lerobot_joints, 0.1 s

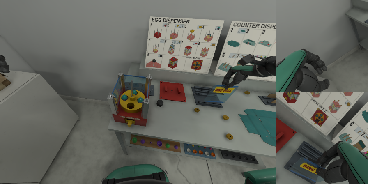R joints 100 103 -93 115 73 -60 31, 432 -479 962, -5 2 -100, 97 -25 -5, 0, tips 15 40 124, 25 52 126, 7 53 125, -10 41 57, -22 41 52. L joints 72 96 -48 106 100 -69 -3, 455 433 1086, 0 -1 -100, -97 26 0, 19, tips 15 -30 124, 23 -64 125, 6 -64 126, -10 -40 66, -22 -39 60. Torso joints 247. Base. Head -6 41. Camera 135 -9 1297, 66 -8 -75, -11 -99 1
{"right_j1.pos": 100.1, "right_j2.pos": 102.6, "right_j3.pos": -93.2, "right_j4.pos": 114.7, "right_j5.pos": 73.0, "right_j6.pos": -60.0, "right_j7.pos": 31.5, "right_grip.pos": 0, "right_thumb_x.pos": 14.7, "right_thumb_y.pos": 39.8, "right_thumb_z.pos": 124.0, "right_index_x.pos": 24.6, "right_index_y.pos": 51.5, "right_index_z.pos": 125.9, "right_middle_x.pos": 6.7, "right_middle_y.pos": 53.3, "right_middle_z.pos": 124.9, "right_ring_x.pos": -10.3, "right_ring_y.pos": 41.5, "right_ring_z.pos": 56.9, "right_little_x.pos": -21.8, "right_little_y.pos": 41.4, "right_little_z.pos": 51.6, "left_j1.pos": 71.9, "left_j2.pos": 96.1, "left_j3.pos": -47.6, "left_j4.pos": 106.2, "left_j5.pos": 99.9, "left_j6.pos": -69.0, "left_j7.pos": -2.9, "left_grip.pos": 20, "left_thumb_x.pos": 15.3, "left_thumb_y.pos": -30.0, "left_thumb_z.pos": 124.3, "left_index_x.pos": 23.4, "left_index_y.pos": -64.0, "left_index_z.pos": 125.5, "left_middle_x.pos": 6.3, "left_middle_y.pos": -64.0, "left_middle_z.pos": 125.7, "left_ring_x.pos": -9.8, "left_ring_y.pos": -40.1, "left_ring_z.pos": 65.8, "left_little_x.pos": -21.5, "left_little_y.pos": -39.1, "left_little_z.pos": 59.9, "t1.pos": 247.0, "forward.pos": 0.0, "left.pos": 0.0, "turn_left.pos": 0.0, "pan.pos": -6.1, "tilt.pos": 41.4}

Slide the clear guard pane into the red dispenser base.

{"right_j1.pos": 100.3, "right_j2.pos": 102.5, "right_j3.pos": -92.5, "right_j4.pos": 114.7, "right_j5.pos": 73.4, "right_j6.pos": -60.9, "right_j7.pos": 31.2, "right_grip.pos": 0, "right_thumb_x.pos": 17.0, "right_thumb_y.pos": 58.6, "right_thumb_z.pos": 116.8, "right_index_x.pos": 21.2, "right_index_y.pos": 41.5, "right_index_z.pos": 121.2, "right_middle_x.pos": 5.6, "right_middle_y.pos": 44.5, "right_middle_z.pos": 120.1, "right_ring_x.pos": -10.5, "right_ring_y.pos": 41.7, "right_ring_z.pos": 56.7, "right_little_x.pos": -21.7, "right_little_y.pos": 42.3, "right_little_z.pos": 50.7, "left_j1.pos": 71.9, "left_j2.pos": 96.1, "left_j3.pos": -47.6, "left_j4.pos": 106.2, "left_j5.pos": 100.0, "left_j6.pos": -68.9, "left_j7.pos": -2.9, "left_grip.pos": 20, "left_thumb_x.pos": 15.3, "left_thumb_y.pos": -30.1, "left_thumb_z.pos": 124.3, "left_index_x.pos": 23.4, "left_index_y.pos": -64.0, "left_index_z.pos": 125.5, "left_middle_x.pos": 6.2, "left_middle_y.pos": -63.9, "left_middle_z.pos": 125.7, "left_ring_x.pos": -9.8, "left_ring_y.pos": -40.1, "left_ring_z.pos": 65.9, "left_little_x.pos": -21.4, "left_little_y.pos": -39.2, "left_little_z.pos": 60.0, "t1.pos": 247.0, "forward.pos": 0.0, "left.pos": 0.0, "turn_left.pos": 0.0, "pan.pos": -6.0, "tilt.pos": 41.4}
